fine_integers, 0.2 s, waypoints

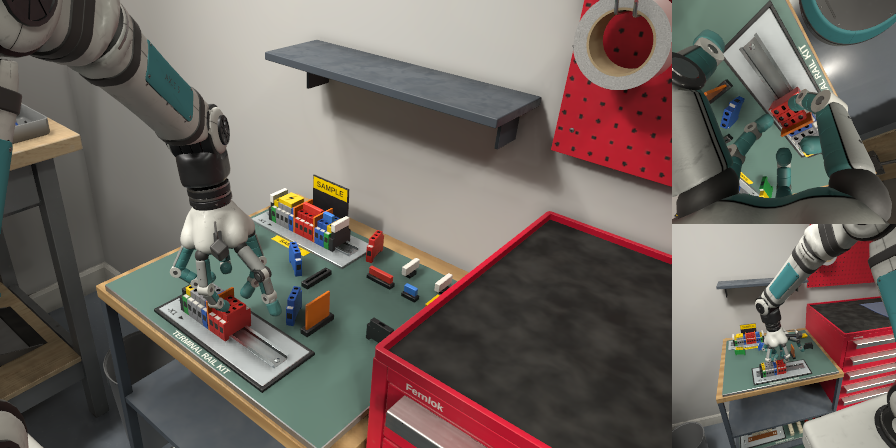R 509 152 88, -1 -19 -98, 6 98 -19, 84, tips 0 -96 139, 21 -7 146, 16 22 108, -16 22 108, -21 -7 146. Base. Camera 4 -411 650, 70 51 -50, 61 -80 3
50948,15179,8838,-912,-31186,3006,8378,0,-9594,13905,2095,-697,14640,1566,2168,10812,-1596,2177,10824,-2085,-709,14606,0,0,0

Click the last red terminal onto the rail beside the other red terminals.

51104,15195,8940,-912,-31188,3007,8981,0,-10694,13505,2086,-682,14643,1569,2179,10805,-1599,2188,10817,-2124,-710,14622,-5,0,0
